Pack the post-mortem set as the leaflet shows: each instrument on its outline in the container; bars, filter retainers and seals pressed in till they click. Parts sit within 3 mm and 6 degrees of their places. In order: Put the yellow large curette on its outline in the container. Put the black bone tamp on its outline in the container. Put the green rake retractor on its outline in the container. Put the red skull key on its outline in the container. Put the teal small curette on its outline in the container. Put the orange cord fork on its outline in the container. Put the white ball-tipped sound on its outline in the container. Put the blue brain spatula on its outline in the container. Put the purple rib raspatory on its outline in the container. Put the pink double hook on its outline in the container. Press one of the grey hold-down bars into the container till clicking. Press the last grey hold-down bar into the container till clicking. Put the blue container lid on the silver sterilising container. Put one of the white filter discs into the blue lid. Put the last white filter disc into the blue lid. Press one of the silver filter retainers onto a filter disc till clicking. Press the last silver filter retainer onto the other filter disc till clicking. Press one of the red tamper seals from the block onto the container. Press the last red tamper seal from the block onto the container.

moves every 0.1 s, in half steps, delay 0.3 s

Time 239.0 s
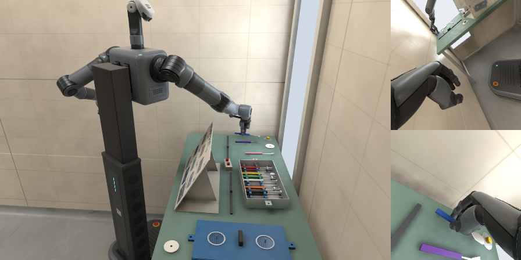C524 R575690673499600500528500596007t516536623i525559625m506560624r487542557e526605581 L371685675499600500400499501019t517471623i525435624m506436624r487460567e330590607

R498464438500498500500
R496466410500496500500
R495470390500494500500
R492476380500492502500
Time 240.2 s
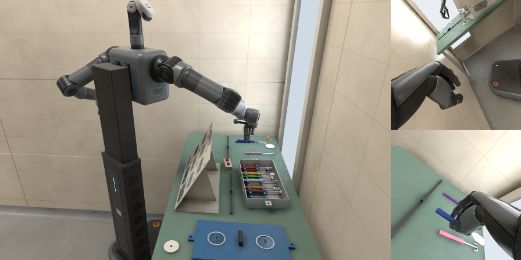C524 R572677615500600500515500599007t517536624i525559625m506560624r486543556e530584526 L371685675499600500400499501019t517471623i525435624m506436624r487460567e330590607

R496502385498492502500
R496504385498492502500
R495508392500494500500
R495510402500496500500e478484475
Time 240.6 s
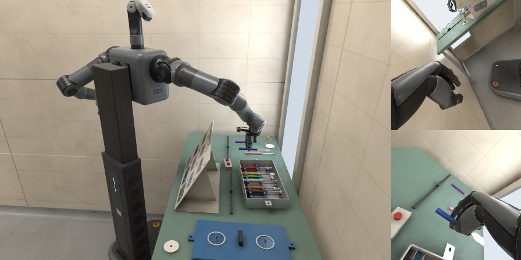C524 R570677590499600500508500600007t517536624i525559625m506560624r486543556e525573515 L371685675499600500400499501019t517471623i525435624m506436624r487460567e330590607

R495510422
R498510442
R497512464
R499510480
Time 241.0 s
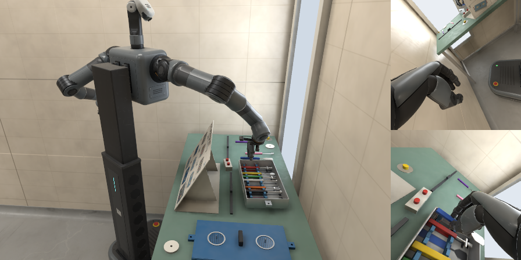C524 R569679567499600500505500600007t517536624i525559625m506560624r486543556e519569509 L371685675499600500400499501019t517471623i525435624m506436624r487460567e330589607

R499506490
hold
R502500498
hold
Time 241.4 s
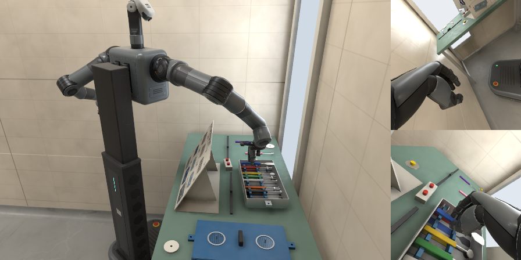C524 R569681563499600500505500600007t517536624i525559625m506560624r486543556e518571508 L371685675499600500400499501019t517471623i525435624m506436624r487460567e330590607

hold
hold
R500502500498498500500
R500508500
R500524500500498498500
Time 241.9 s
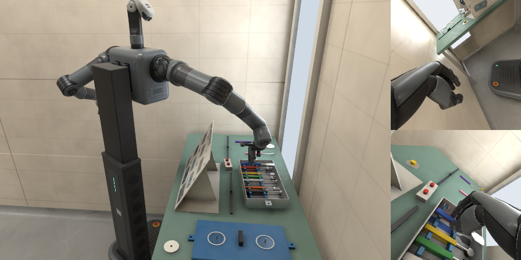C524 R569681563499600500505500600007t517536624i525559625m506560624r486543556e518571508 L371685675499600500400499501019t517471623i525435624m506436624r487460567e330589607

R500538500
R500538500
R498528500
R498518502
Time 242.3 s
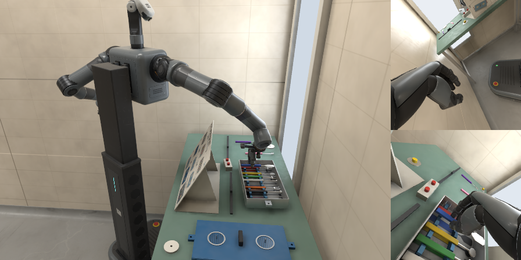C524 R569686563500600499504501600007t517536624i525559625m506560624r486543556e517576508 L371685675499600500400499501019t517471623i525435624m506436624r487460567e330590607

R500510502
R500504500
R500502500
hold
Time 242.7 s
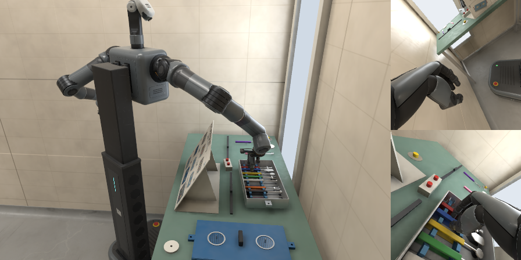C524 R569691563500600499504501600007t517536624i525559625m506560624r486543556e517580509 L371685675499600500400499501019t517471623i525435624m506436624r487460567e330589607

hold
hold
hold
R500500500t502513495i499491497m500495498
R500502500t500505499i500497499m500498499
